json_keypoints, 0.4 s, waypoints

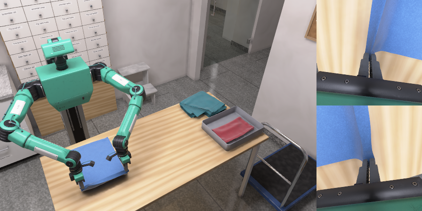R 726 -163 95, 17 -1 -99, 98 -6 17, 3. L 745 109 93, 16 0 -99, -99 5 -16, 4. Base. Camera 1702 -224 1369, -67 40 -62, 52 85 -1
{"right": {"points": [705.1, -161.7, 213.6, 714.3, -161.8, 93.4, 737.3, -163.2, 97.4]}, "left": {"points": [726.4, 109.6, 212.0, 733.5, 110.1, 91.6, 756.9, 108.9, 95.3]}, "base": [0.0, 0.0, 0.000]}

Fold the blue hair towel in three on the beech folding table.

{"right": {"points": [659.5, -159.4, 225.3, 680.3, -159.9, 106.6, 703.3, -161.3, 113.0]}, "left": {"points": [682.1, 113.0, 224.6, 700.4, 112.6, 105.3, 724.4, 111.4, 111.6]}, "base": [0.0, -0.1, 0.000]}
